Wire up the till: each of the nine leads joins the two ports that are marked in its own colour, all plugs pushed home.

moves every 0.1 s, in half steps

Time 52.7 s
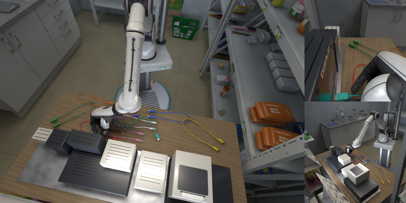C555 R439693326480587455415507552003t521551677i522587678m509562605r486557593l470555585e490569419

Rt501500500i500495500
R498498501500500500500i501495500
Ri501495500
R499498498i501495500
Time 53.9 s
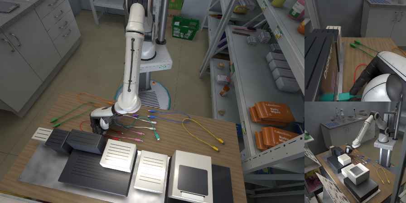C555 R438693325481587455414507551000t518552676i523579679m509562599r486557589l470556580e490569419

R501496497503506501500m500500496r500501496l501501497
R502496496506510498500m500500496r500501496l500501497
R503494493508510497500
R504494492508510497500m500500496r499501496l500501497
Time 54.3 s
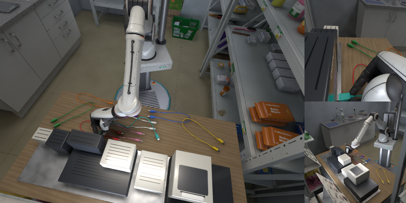C555 R439692325479589460417506556000t518552676i523580679m509562594r486558584l470558576e490571417

hold
Rm500501496r499501497l500501497
R499496498500500500500
Rr500502498
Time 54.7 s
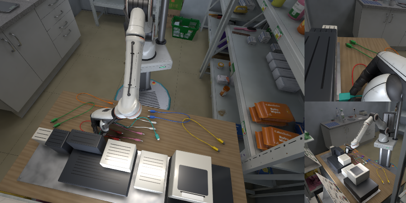C555 R439692325478590463419505558000t517553676i523579679m509564590r486559581l469559573e490573416

hold
hold
R499498496
R498498494500500500500
R499498491
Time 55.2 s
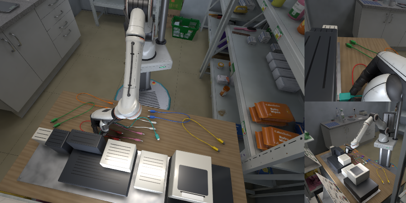C555 R439692324478591463419504559000t517553676i523580679m509564590r486560580l469559572e490573415

R498498489
hold
hold
R501496490500500500500
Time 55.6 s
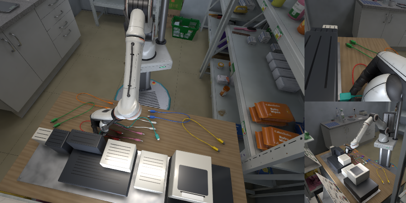C555 R439692324478591464419504559000t516554676i523580679m509564590r486560580l469559572e490573415

R499496488502500499500
R498496487502500499500
R498496487
R498496487500498500500
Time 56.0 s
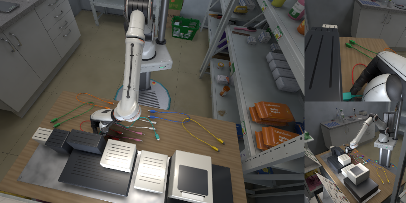C555 R439692324478592466420503560000t515554676i522581679m509564590r486560580l469559572e490575414

hold
R499496488
hold
hold
R498496487496500498500
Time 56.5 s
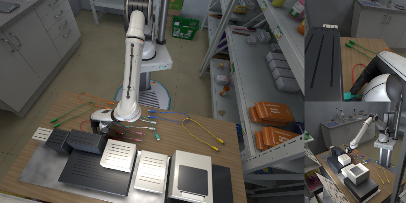C555 R439692324478592467420503560000t515555676i522581679m509564590r486560580l469559572e490575414

R499496484498500497500
R498496482497500495500
R498494479497500495500
R497494481
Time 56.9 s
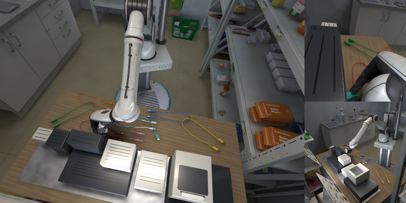C555 R439692323481592467421506562000t515556675i522582680m509564590r486560580l469559572e489575413

hold
hold
hold
R497496481
R498496479
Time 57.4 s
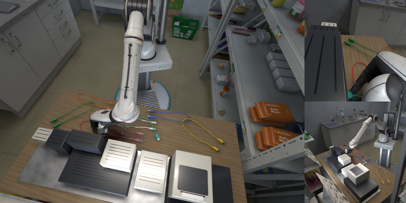C555 R439692323481592467422506562000t515556675i522583680m509564590r486560580l469559572e489575413

hold
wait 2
R497494481497496499500
hold
R497494478
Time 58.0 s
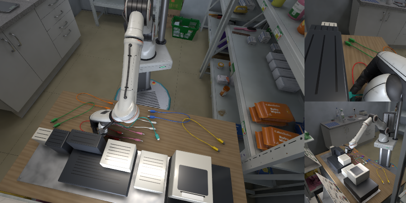C555 R439692323481593467422506562000t515557675i522583680m509564590r486560580l469559572e489576413

hold
hold
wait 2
R497496478
hold
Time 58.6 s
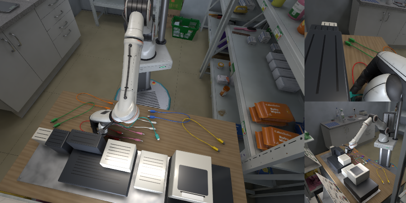C555 R439692323481593468422506562000t515557675i522583680m509564590r486560580l469559572e489576413

hold
hold
hold
R494494477
R494494477496494501500
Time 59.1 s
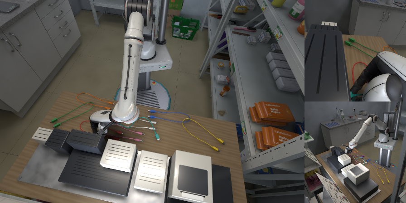C555 R439693323481593468422506562000t514557675i522584680m509564590r486560580l469559572e489576412

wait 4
R497494478496496501500
hold
hold
R497494478496496501500
hold
hold
R498496489t508512496i504478492m500500501r500501501l500500501
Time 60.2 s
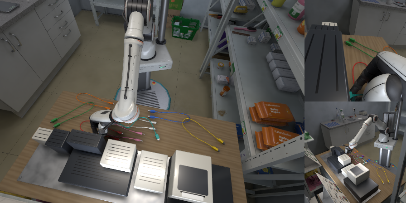C555 R439693323481592467421506562000t514557675i522584680m509564590r486560580l469559572e489576413

R498498501t508502499i502489496m500499506r500499502l501499502
R498498501t507491501i500501498m500496509r500498507l501497508
R499498498496498501500t506489501i499506499m500499507r500497512l501497510
R501498504492492503500t505489501i499507499m500500504
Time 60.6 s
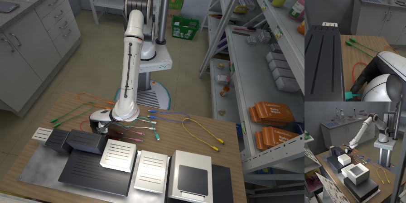C555 R439692323481592465420507560003t520549676i522585678m509561598r486558587l470556580e489574414

R501498516490488507500i499505500m499500503r500499506l501500505
R501498523488488508500t500498500m499500503
R503498519489490505500t500501500i500500501m499500503r500500501
R503500512494494502500i500499500m500500503
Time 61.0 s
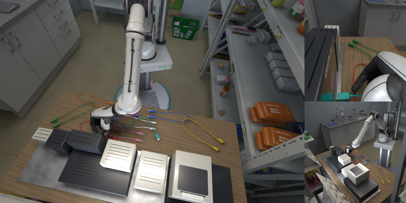C555 R439692326481588456415508552011t522543676i522590678m509561602r486557593l470556585e490569419

R501498504498498501500m500500503
Ri501499499m499501503
hold
Rt500502500i501497500
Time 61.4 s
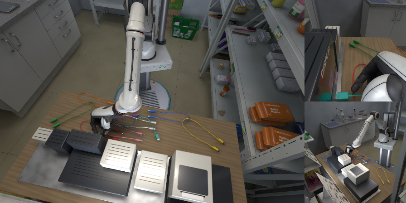C555 R439692326481587455415507552010t522544676i523589678m508562605r486557594l470556585e490569420

R497498502t499504500
R493500504i500496500
R493500504t500504500i500496500
Rt500504500i500496500
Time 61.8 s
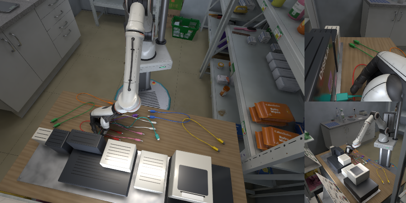C555 R438693327481587455415507552004t521548677i523585678m508562605r486557594l470556585e490569420

Rt500499500i500496500
Ri500496500
R499498498i500496500
R499498496i500495500
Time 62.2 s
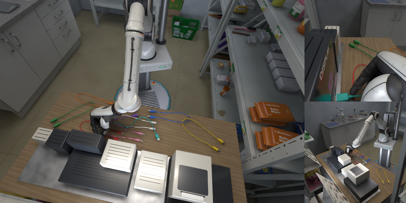C555 R438693326481587455415507552003t521547677i523580678m508562606r486557594l470556585e490569420

R499498496i500495500m501500500
R499498498t501505499i500496498
Rt502512497i502490496m501500496r500500497l500500497
R500498500t503519495i503484494r500500496
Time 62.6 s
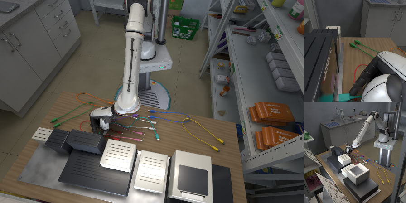C555 R438693326481587455415507552002t520547677i523578678m509562605r486557593l470556585e490569419

Rt503520495i503482494m500500495r500500496l501500496
Rm500500495r500500496l501501496
Rr500500496
R502496499503504501500t503519494i503481493m500500496r500501496l501501497
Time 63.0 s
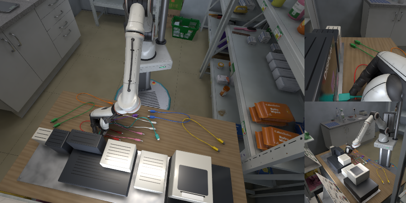C555 R438693325481587455415507552000t520549677i523577679m509562598r486557587l470557579e490569419

R502496496506508498500m500500496r499501496l500501497
R504496495508510497500
R504494495506510498500m500500496r499501496l500501497
Rm500500496l500501497
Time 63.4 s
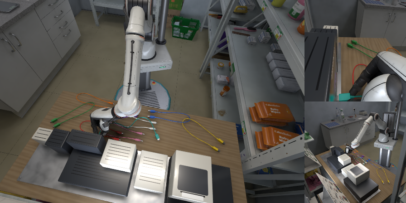C555 R439692325479590461418505557000t519550676i523578679m509563594r486558583l469558576e490572416

R501498497502502499500
R501498497500500500500m500501497r500502498l500501498
hold
hold
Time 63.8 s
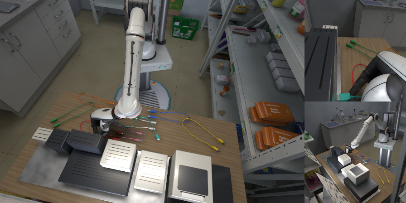C555 R439692325478590462419505558000t519550676i523578679m509564590r486560580l469559573e490572416

R499496496500500500500r500502499
R499496491502500499500
R498496489502500499500
R499496488
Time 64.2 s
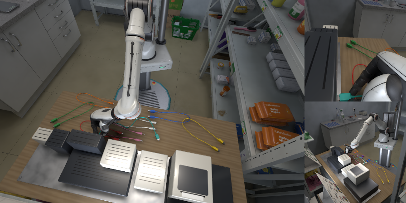C555 R439692324479591464419504558000t518551676i523578679m509564589r486561579l469560572e490573415

R499496488500500500500
hold
hold
hold
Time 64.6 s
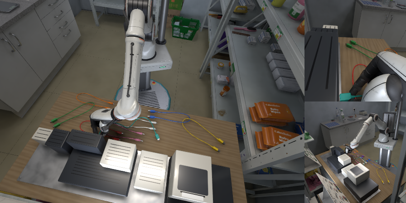C555 R439692324478591465419504559000t517551676i523579679m509564589r486561579l469560572e490574415

R499498488
R500498486498500501500
R500496486
R500496486497500499500
